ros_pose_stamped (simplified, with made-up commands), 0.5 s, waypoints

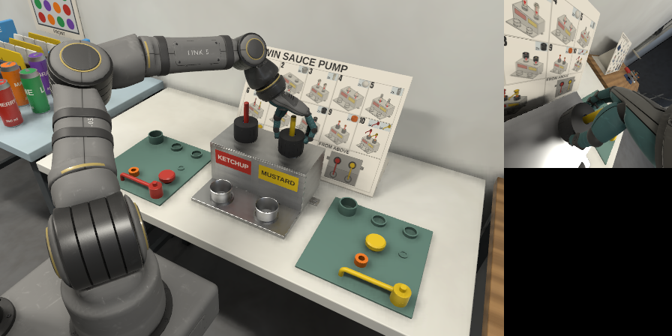R 549 -51 160, 1 1 -100, 32 -95 -1, 51, tips 12 7 105, 20 71 105, 6 71 105. Base. Camera -136 -322 616, 70 38 -60, 49 -87 2
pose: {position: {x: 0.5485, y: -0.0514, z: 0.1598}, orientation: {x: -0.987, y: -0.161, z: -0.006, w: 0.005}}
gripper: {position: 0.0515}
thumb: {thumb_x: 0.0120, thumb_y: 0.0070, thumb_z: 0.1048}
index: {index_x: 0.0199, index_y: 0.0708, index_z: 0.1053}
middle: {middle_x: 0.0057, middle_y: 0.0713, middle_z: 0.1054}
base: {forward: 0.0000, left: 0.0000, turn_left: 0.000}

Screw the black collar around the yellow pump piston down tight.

pose: {position: {x: 0.5476, y: -0.0508, z: 0.1597}, orientation: {x: -0.998, y: 0.068, z: 0.000, w: 0.001}}
gripper: {position: 0.0367}
thumb: {thumb_x: 0.0149, thumb_y: 0.0211, thumb_z: 0.1038}
index: {index_x: 0.0189, index_y: 0.0618, index_z: 0.1054}
middle: {middle_x: 0.0056, middle_y: 0.0630, middle_z: 0.1043}
